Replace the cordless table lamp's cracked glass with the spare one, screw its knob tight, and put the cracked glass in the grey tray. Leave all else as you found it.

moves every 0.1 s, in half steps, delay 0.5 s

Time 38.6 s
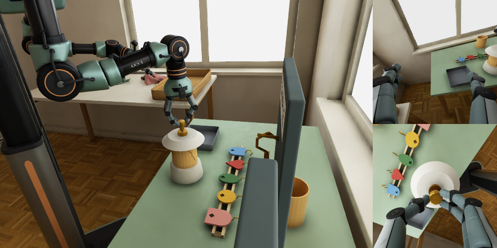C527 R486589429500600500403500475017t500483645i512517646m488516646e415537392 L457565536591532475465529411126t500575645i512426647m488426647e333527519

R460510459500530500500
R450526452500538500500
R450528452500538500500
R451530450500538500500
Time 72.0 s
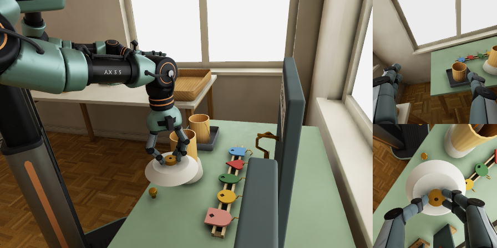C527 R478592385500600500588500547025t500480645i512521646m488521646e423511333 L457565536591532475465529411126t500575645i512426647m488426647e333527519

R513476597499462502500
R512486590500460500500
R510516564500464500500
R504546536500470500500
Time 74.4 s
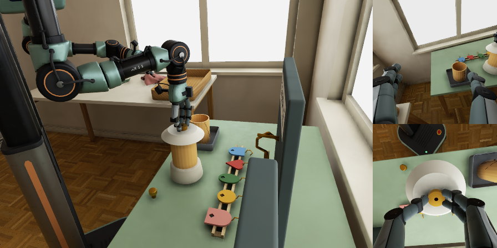C527 R485593429500600500537500593025t500480645i512521646m488521646e415537392 L457565536591532475465529411126t500575645i512426647m488426647e333527519

R498510499
R499510497
R499508497
R498506499
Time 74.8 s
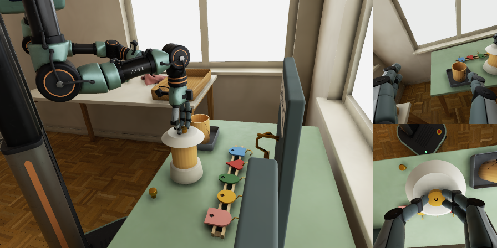C527 R485596429500600500537500593025t500480645i512521646m488521646e415537392 L457565536591532475465529411126t500575645i512426647m488426647e333527519

R499498497
hold
hold
R498498499
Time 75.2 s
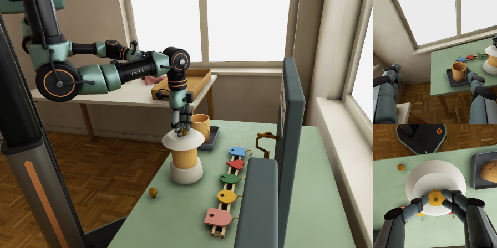C527 R485598429500600500536500593025t500479645i512521646m488521646e415537392 L457565536591532475465529411126t500575645i512426647m488426647e333527519

hold
hold
Rt500511496i500491498m500491497
R498500499500502500500t500504499i500497499m500497499
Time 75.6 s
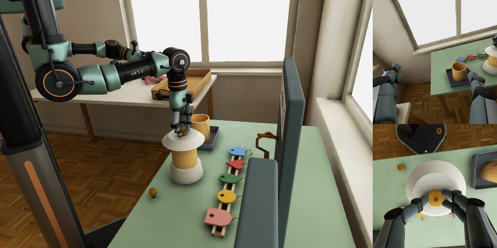C527 R485598429500600500536500593025t500479645i512521646m488521646e415537392 L457565536591532475465529411126t500575645i512426647m488426647e333527519

Rt500499500i500501500m500501500
R499496497500500500500t500498500i500502500m500502500
R499478497500498500500t500497500i500503500m500503500
R496460495500496500500t500500499i500500499m500501500
R481456484500488500500t500495500i500504500m500504500
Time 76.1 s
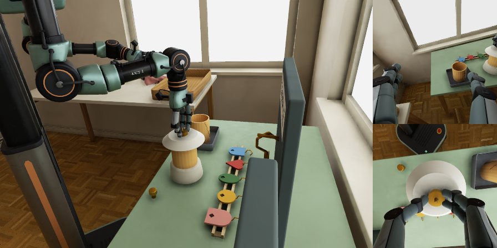C527 R485598429500600500537500593025t500479645i512521646m488521646e415537392 L457565536591532475465529411126t500575645i512426647m488426647e333527519

R466466467500478500500
R454488454500468500500
R447510446500462500500t500497500i500503500m500502500
R445522445500460500500
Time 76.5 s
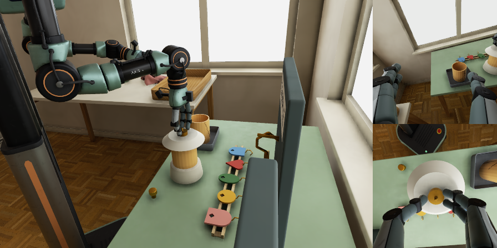C527 R485595429500600500536500593030t500476645i512523646m488524646e415537392 L457565536591532475465529411126t500575645i512426647m488426647e333527519

R445524445500460500500i500501500
R450526449500462500500
R452530453500462500500
R458534458500462500500
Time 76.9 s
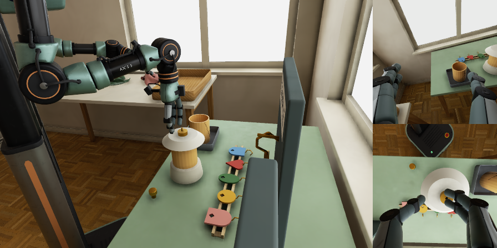C527 R478590422500600500519500598037t500472645i512526646m488527646e410536385 L457565536591532475465529411126t500575645i512426647m488426647e333527519

R463538463500462500500
R466548469500460500500
R475554478500462500500
R487564486500462500500
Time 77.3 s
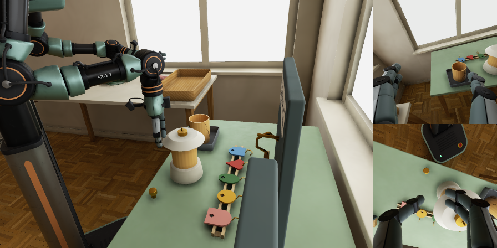C527 R467596411500600500490500600040t500471645i512528646m488528646e400532372 L457565536591532475465529411126t500575645i512426647m488426647e333527519

R495572493500460500500
R498578499500462500500
R498582499500466500500
R500568500501480498500
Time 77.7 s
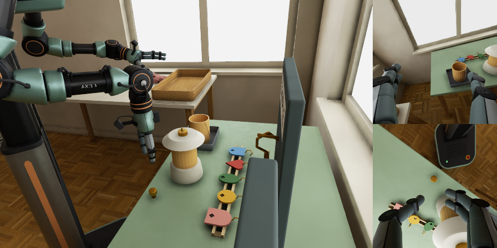C527 R460605404500600500462500593040t500471645i512528646m488528646e395527364 L457565536591532475465529411126t500575645i512426647m488426647e333527519

R500550500500492500500
R498524499500498500500
R501508498
hold
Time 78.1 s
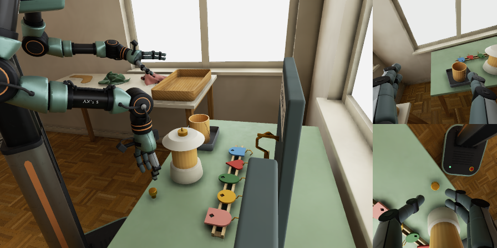C527 R459621402500600500438500579040t500471645i512528646m488528646e395528367 L457565536591532475465529411126t500575645i512426647m488426647e333527519

hold
R496514498t500502500i500498500m500498500
R496530495t500503500
R496536495m500497500
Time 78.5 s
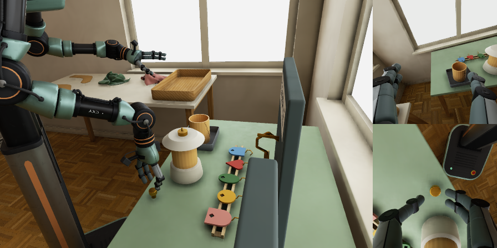C527 R459630402500600500433500574040t500471645i512528646m488528646e399531371 L457565536591532475465529411126t500575645i512426647m488426647e333527519

R496532498t500510500i500490500m500490500
R498518499t500511500i500489500m500489500
Rt500511500i500489500m500488500
Rt500502500i500499500m500498500
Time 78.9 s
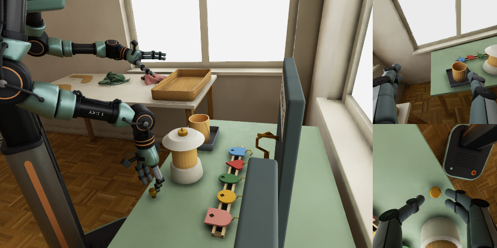C527 R458632402500600500433500575039t500472645i512527646m488527646e399531371 L457565536591532475465529411126t500575645i512426647m488426647e333527519

Rt500506498i500498499m500495498
Rt500511495i500494497m500491496
Rt500512495i500492497m500490496
Rt500514495i500490497m500487496
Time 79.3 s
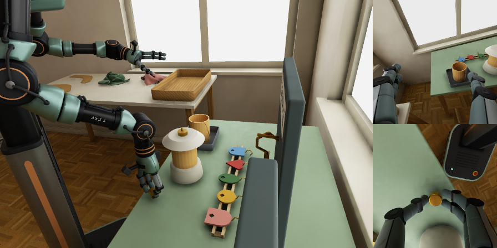C527 R458638402500600500433500575021t500481645i512518646m488519647e401532373 L457565536591532475465529411126t500575645i512426647m488426647e333527519

Rt500511496i500493498m500489496
Rt500510496
R500500500
hold
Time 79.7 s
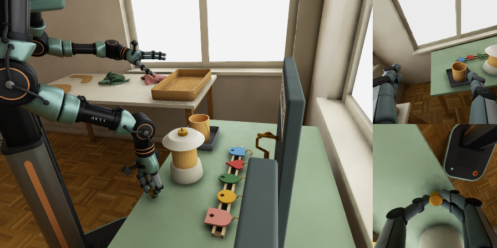C527 R458638402500600500433500575018t500482645i512517646m488518647e401532373 L457565536591532475465529411126t500575645i512426647m488426647e333527519

hold
R500478500
R500454500500498500500
R498428499500488500500
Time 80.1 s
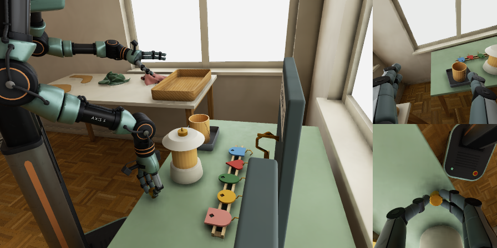C527 R458638402500600500433500575017t500483645i512516646m488518647e401532373 L457565536591532475465529411126t500575645i512426647m488426647e333527519

R498410499500478500500t500511496
R498406499500470500500t500513495i500492498m500488496
R502414501500466500500t500514494i500491497m500487495
R508424506500462500500t500515494i500490497m500486495
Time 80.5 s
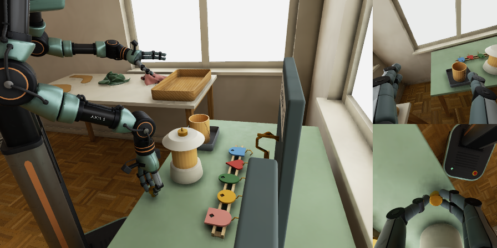C527 R458635402500600500433500575017t500483645i512516646m488518646e401532372 L457565536591532475465529411126t500575645i512426647m488426647e333527519

R516432513500462500500
R525440522500462500500
R534444531500462500500
R539450538499462502500
